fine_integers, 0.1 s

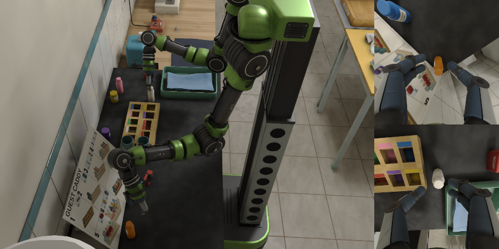R 472 -236 125, 1 0 -100, 3 -100 0, 45, tips 0 -31 146, 12 30 146, -12 30 146. L 432 477 147, 0 0 -100, -71 71 0, 43, tips 0 30 146, 12 -29 147, -12 -30 147. Base. Camera 234 1195 1416, 2 -67 -74, -100 -5 2
47240,-23562,12517,31384,460,79,4461,0,-3132,14567,1151,3029,14641,-1151,3050,14623,43222,47733,14709,12011,-28998,61,4264,0,3036,14560,1152,-2925,14658,-1152,-2951,14658,0,0,0

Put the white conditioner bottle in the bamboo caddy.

47323,-24009,12478,31362,456,51,4457,0,-3134,14511,1151,3028,14637,-1152,3065,14615,43223,47749,14701,12011,-28997,58,4245,0,2968,14563,1152,-2870,14650,-1151,-2887,14652,7,6,1
